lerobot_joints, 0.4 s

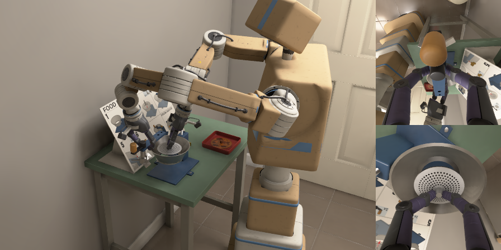R joints 100 -8 -111 85 -64 -9 79, 433 -1 135, 33 8 -94, -25 97 0, 8, tips 0 -12 146, 0 13 146. L joints 114 23 -122 75 -59 42 -47, 464 186 235, -9 -33 -94, 96 -27 0, 21, tips 0 19 145, 0 -19 146. Torso joints 564. Base. Camera 19 1304 964, 22 -85 -48, -97 -25 1
{"right_j1.pos": 100.0, "right_j2.pos": -8.2, "right_j3.pos": -111.5, "right_j4.pos": 84.7, "right_j5.pos": -64.4, "right_j6.pos": -8.6, "right_j7.pos": 79.0, "right_grip.pos": 6, "right_thumb_x.pos": 0.0, "right_thumb_y.pos": -11.6, "right_thumb_z.pos": 145.6, "right_index_x.pos": 0.0, "right_index_y.pos": 12.9, "right_index_z.pos": 146.0, "left_j1.pos": 114.3, "left_j2.pos": 22.6, "left_j3.pos": -121.7, "left_j4.pos": 74.9, "left_j5.pos": -59.1, "left_j6.pos": 42.0, "left_j7.pos": -47.1, "left_grip.pos": 17, "left_thumb_x.pos": 0.0, "left_thumb_y.pos": 18.7, "left_thumb_z.pos": 145.2, "left_index_x.pos": 0.0, "left_index_y.pos": -19.3, "left_index_z.pos": 146.0, "t1.pos": 563.6, "forward.pos": 0.0, "left.pos": 0.0, "turn_left.pos": 0.0}

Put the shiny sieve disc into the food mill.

{"right_j1.pos": 99.3, "right_j2.pos": -7.9, "right_j3.pos": -111.8, "right_j4.pos": 84.5, "right_j5.pos": -63.8, "right_j6.pos": -9.0, "right_j7.pos": 78.5, "right_grip.pos": 0, "right_thumb_x.pos": 0.0, "right_thumb_y.pos": -1.6, "right_thumb_z.pos": 141.4, "right_index_x.pos": 0.0, "right_index_y.pos": -2.3, "right_index_z.pos": 139.7, "left_j1.pos": 114.3, "left_j2.pos": 22.6, "left_j3.pos": -121.7, "left_j4.pos": 74.9, "left_j5.pos": -59.2, "left_j6.pos": 42.1, "left_j7.pos": -47.2, "left_grip.pos": 5, "left_thumb_x.pos": 0.0, "left_thumb_y.pos": -3.7, "left_thumb_z.pos": 135.4, "left_index_x.pos": 0.0, "left_index_y.pos": 14.6, "left_index_z.pos": 128.1, "t1.pos": 563.7, "forward.pos": 0.0, "left.pos": 0.0, "turn_left.pos": 0.0}
